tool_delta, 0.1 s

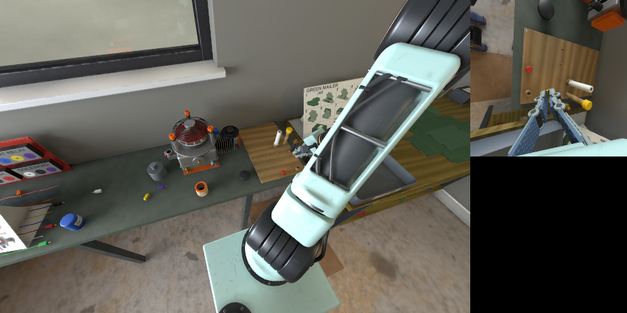R 294 616 493, -19 89 42, -58 -44 68, 6. Base. Camera 1539, 0 79 61, 100 0 0

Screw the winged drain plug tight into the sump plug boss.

R499501501493497497494 B500500500
